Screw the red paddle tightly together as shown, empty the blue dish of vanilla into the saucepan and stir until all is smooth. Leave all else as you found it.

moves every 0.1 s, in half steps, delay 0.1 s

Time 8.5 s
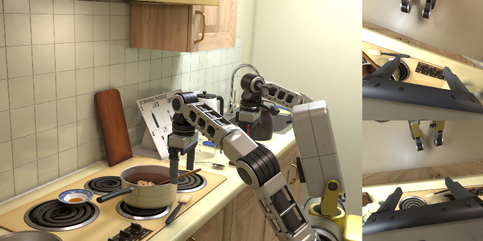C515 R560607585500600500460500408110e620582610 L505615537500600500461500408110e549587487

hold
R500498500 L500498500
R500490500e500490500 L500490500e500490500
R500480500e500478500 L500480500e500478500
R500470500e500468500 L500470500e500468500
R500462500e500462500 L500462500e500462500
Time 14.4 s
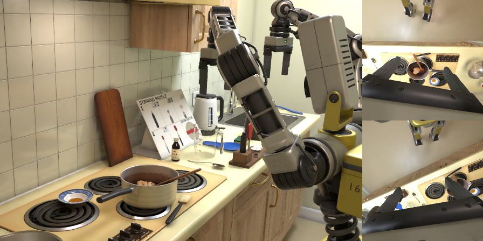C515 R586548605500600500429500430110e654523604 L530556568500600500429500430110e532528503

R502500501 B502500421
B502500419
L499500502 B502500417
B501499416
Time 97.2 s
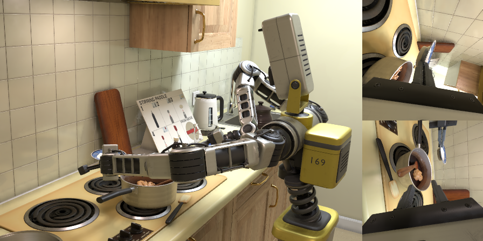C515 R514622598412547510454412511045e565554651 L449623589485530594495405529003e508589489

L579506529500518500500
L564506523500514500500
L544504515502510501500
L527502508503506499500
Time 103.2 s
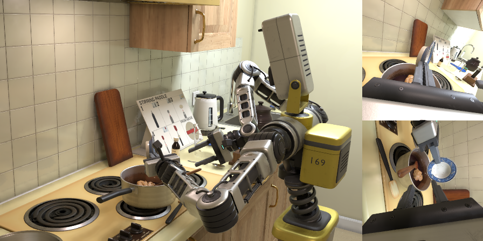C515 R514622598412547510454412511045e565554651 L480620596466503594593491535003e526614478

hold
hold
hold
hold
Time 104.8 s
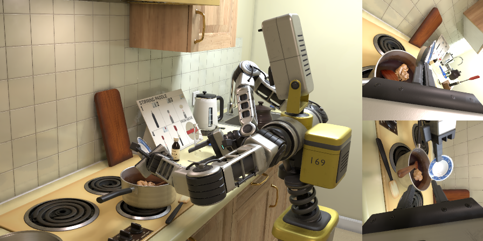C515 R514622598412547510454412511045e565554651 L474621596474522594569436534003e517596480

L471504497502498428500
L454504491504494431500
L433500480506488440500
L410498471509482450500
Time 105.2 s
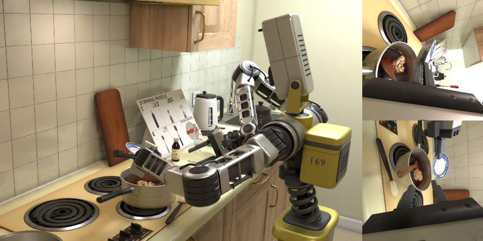C515 R514622598412547510454412511045e565554651 L466622595485530594529410534003e514600484

L393500465510480459500
L389504461508482469500
L389508461506486479500
L390514462504492489500
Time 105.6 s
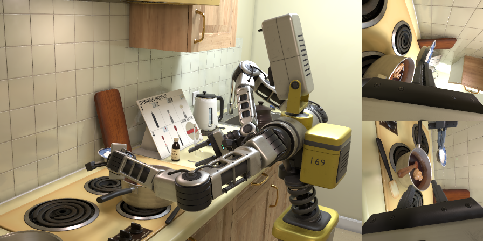C515 R514622598412547510454412511045e565554651 L443623587482530594498405530003e508607491

L398528464501496496500
L411548470
L430564475496498499500
L452576481492498499500
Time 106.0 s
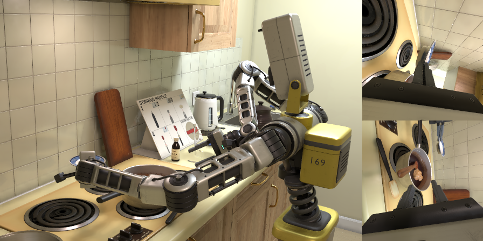C515 R514622598412547510454412511045e565554651 L423631580481529594494404529003e500613506

L470580488484498498500
L484578492475500497500
L494566493474500496500
L498554495478500496500
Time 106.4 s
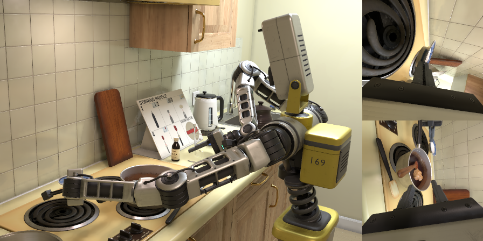C515 R514622598412547510454412511045e565554651 L417647577482542589491409541003e497614514

L499538497486498497500
L500522500
L500512500498500499517
L500508500
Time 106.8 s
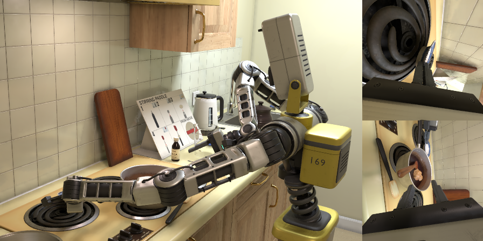C515 R514622598412547510454412511045e565554651 L417654577482550585489413549003e497615517

L500510500
L500514500
L500516500
L500514500
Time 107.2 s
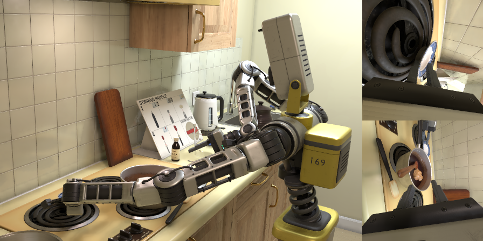C515 R514622598412547510454412511045e565554651 L417657577482550585489414549020e496616518

L500510500
hold
hold
hold
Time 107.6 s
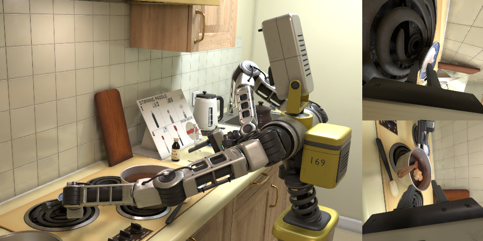C515 R514622598412547510454412511045e565554651 L417658577482550585489413549020e496616519

L500498494
L503492486
L505480476
L507466471500500500536
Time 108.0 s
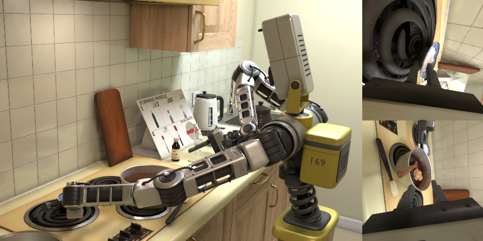C515 R514622598412547510454412511045e565554651 L417657575482550585489414549020e497615516

L513448471498496499500
L519436478495492496500
L527426491490486492500
L537420504485478490500
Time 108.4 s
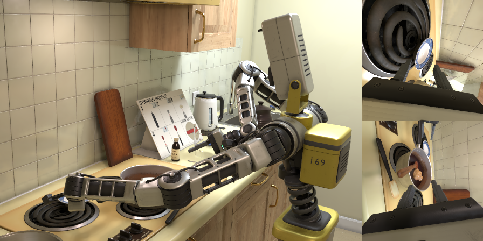C515 R514622598412547510454412511045e565554651 L421646569480553582485415551056e501609502

L547420506479470488500
L556426500477462482500
L563440486472456478500
L572458470468452477500
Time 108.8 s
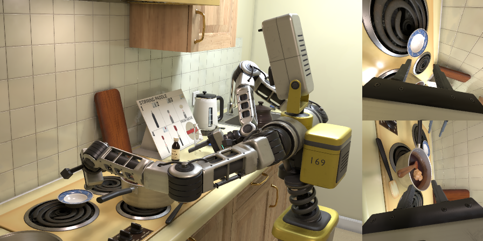C515 R514622598412547510454412511045e565554651 L431629570468568566464427558056e507597490

L579484458468448477500
L583506453468448479500
L578522460473458481500
L565528470478468485500
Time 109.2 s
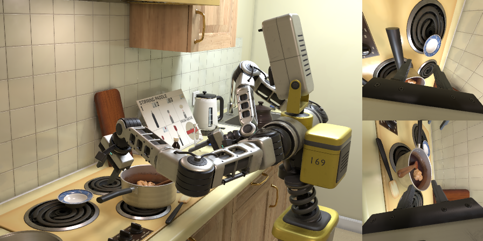C515 R514622598412547510454412511045e565554651 L448627561460585534433448553056e512593484

L545526479485480488500
L528516489492488493500
L515510495495494496500
L510506497497498497500
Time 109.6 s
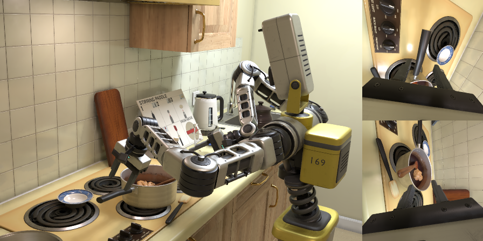C515 R514622598412547510454412511045e565554651 L457631557462590521423457547056e513593484

hold
hold
hold
R498510499 L497506501
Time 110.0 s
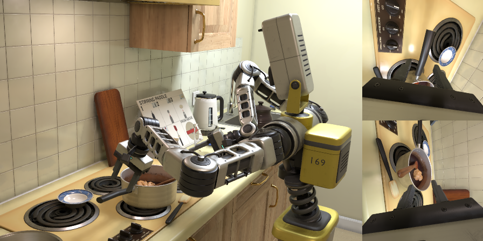C515 R514622598412547510454412511045e565554651 L457631557463591520422458547056e513593484

R494522500 L496514500
R484538496500502500500 L490528503
R480548490 L486536503
R478548481 L483540504
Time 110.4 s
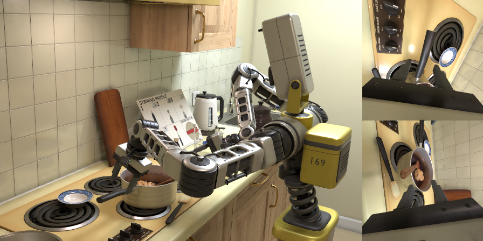C515 R512628598412547510454412511045e561559648 L456636557463591520422458547056e512594484

R475538471502500501500 L483540504
R477524465 L485534505
R483512467e486524475 L490528505
R488504476e490526494 L492520505
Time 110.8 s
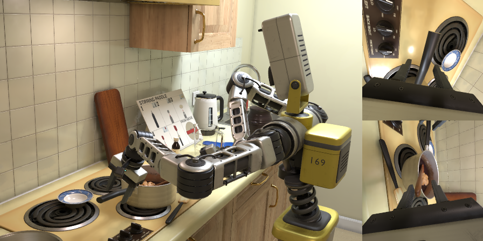C515 R507635591412546511455412511045e557565641 L453643558463591520422458547056e511596486

R493502484e492522503 L496512505
R497500492 L497506501
hold
hold
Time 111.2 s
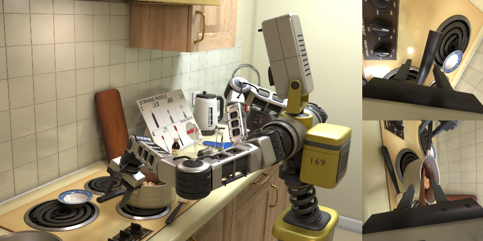C515 R506636588412546511455412511045e556569641 L452646559463591520422458547056e510596486

R500500500500500500460 L500500500500500500461
R500500500500500500460
R500500500500500500460
R500500500500500500485 L503502499
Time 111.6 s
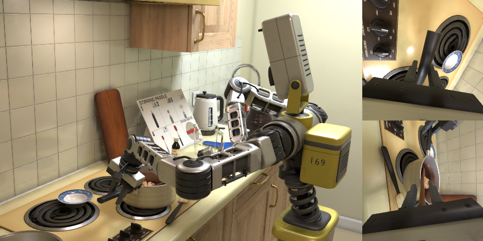C515 R506636588412546511455412511009e556568641 L451646559463591520422458547023e510596486

hold
L502502501500500500494
hold
hold
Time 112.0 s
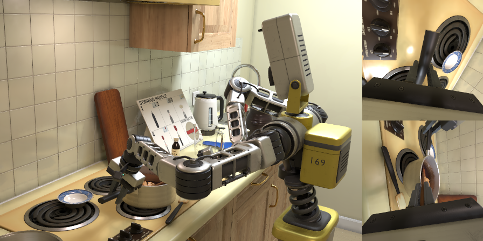C515 R506636588412546511455412511009e556568641 L452646559463591520422458547023e510596486

hold
hold
R499490497495504496500
R498478495490508492500
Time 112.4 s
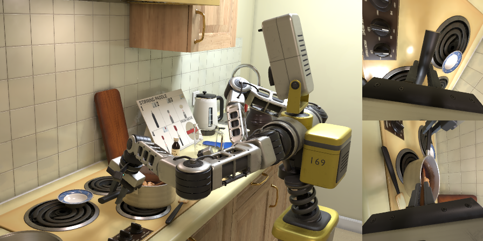C515 R506635588412547511454412511009e556568642 L452646559463591520422458546023e510596486

R493460491482512485500
R488442487476518480500
R484430485470524473500
R481426488467528470500
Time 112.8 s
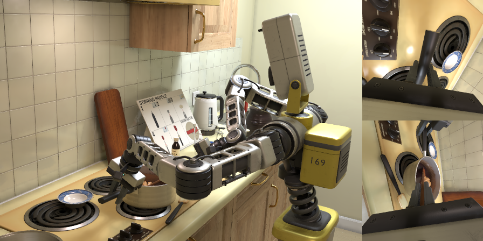C515 R504626586421560513446421529009e558566646 L452646559463591520422458546023e510596486

R479426494465530469500 L500502500
R476430501463530468500
R473438509463528468500
R473444515463528468500
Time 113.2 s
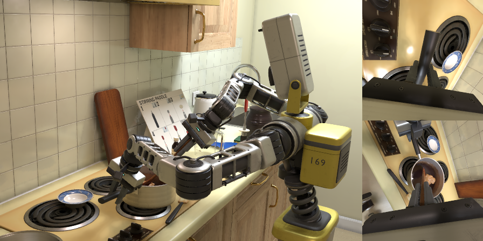C515 R499610585441580509439448560009e558565647 L452646559463591520422458546023e510596486

R472450521463530468500
R473456526465530469500
R475466527468526472500
R480474524473522476500
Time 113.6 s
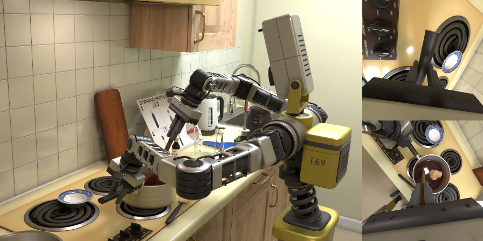C515 R493600590463593496446482582009e558566647 L452646559463591520422458546023e510596486

R486484518482516485500
R494492510492510493500
R497496503494504498500
R497496503496502499500
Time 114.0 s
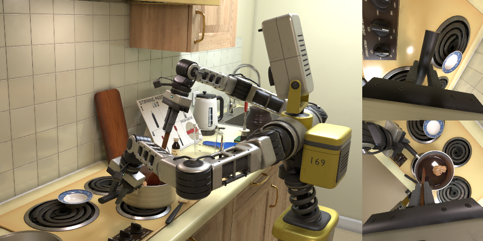C515 R491597593472595488454498589009e557567646 L452646559463591520422458546023e510596486

R497498503499502497500
R499498502
hold
hold
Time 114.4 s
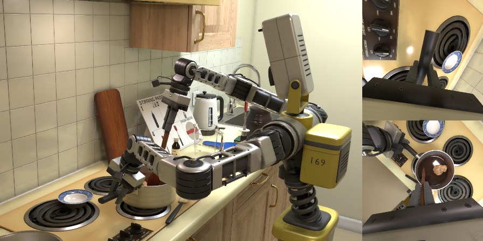C515 R491596594473595487455499589009e557567646 L452646559463591520422458546023e510596486

hold
R492500520504500501500
R484498541509500504500
R479498554509500504500
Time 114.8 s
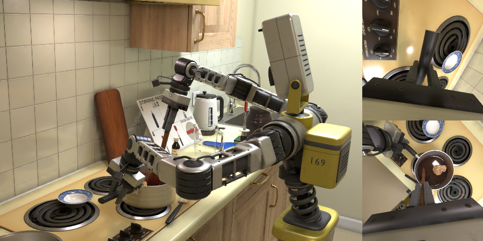C515 R490596597472595489455497589009e558567647 L452646559463591520422458546023e510596486

R479504554507500503500
R488534536
R497560514502502501500
R500560500
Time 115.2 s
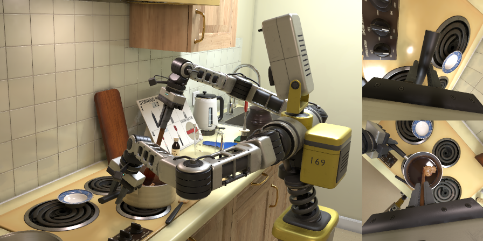C515 R486601606470595493455492589009e558570652 L452646559463591520422458546023e510596486

R500536500
R497484501503500499500
R497438503
R496440509504500501500
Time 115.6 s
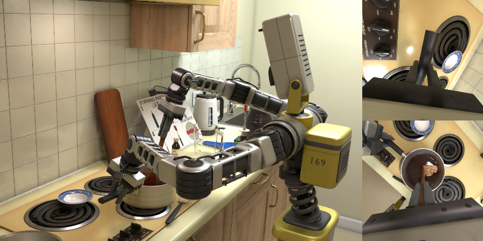C515 R486602606471595493455493589009e558568650 L452646559463591520422458546023e510596486

R496474516
R494522515
R498556506
R500560500
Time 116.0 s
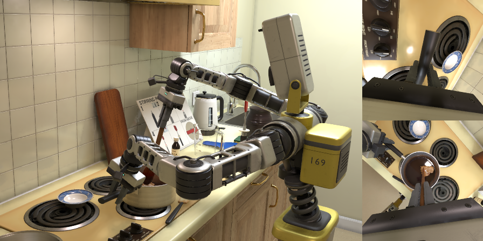C515 R486600608470595494455492589009e558569652 L452646559463591520422458546023e510596486

R499542504
R496492505
R492446505506502500500
R477446504
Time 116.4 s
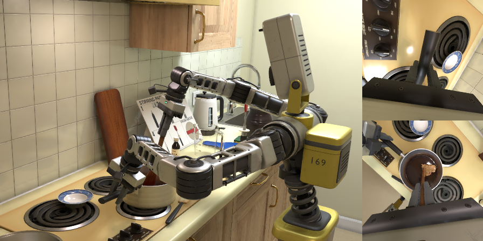C515 R486602608471595493455493589009e558568651 L452646558463591520422458546023e510596486

R467476502502500505500
R473524502
R489556500
R500558500
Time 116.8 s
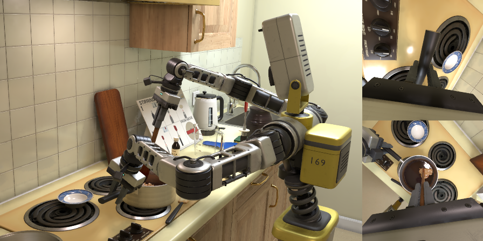C515 R481600608468595495456490589009e557569648 L452646559463591520422458546023e510596486

R502542501
R497498501
R495454502
R491450518501500498500
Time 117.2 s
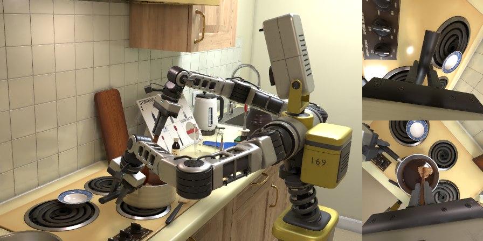C515 R481602609468595495456489589009e557569648 L452646558463591520422458546023e510596486

R491474535504500501500
R493522529
R498556512
R500560500
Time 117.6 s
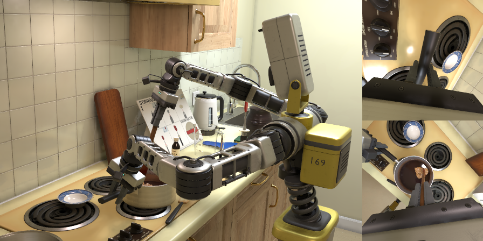C515 R479601614468595497456488589009e557570650 L452646559463591520422458546023e510596486

R500538500
R498494499
R498450499
R514446497500500496500
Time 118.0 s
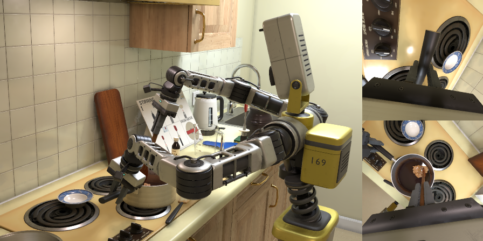C515 R480602614468595497456488589009e557569649 L452646559463591520422458546023e510596486

R530472499 L500502500498500499500
R523520501
R508556501
R500560500499500497500
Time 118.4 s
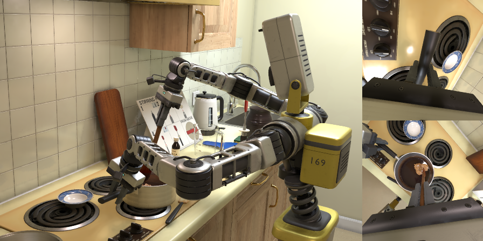C515 R484601614469595497456488589009e559569654 L452646559463591520422458546023e510596486

R500536500
R501488498 L500502500
R499446497
R514442492499500497500
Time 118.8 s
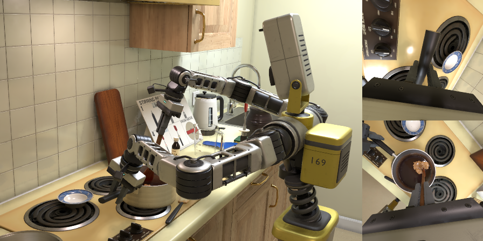C515 R484602614470595497456489589009e559568653 L452646559463591520422458546023e510596486

R530472488499500497500
R522520494
R507556498
R500560500
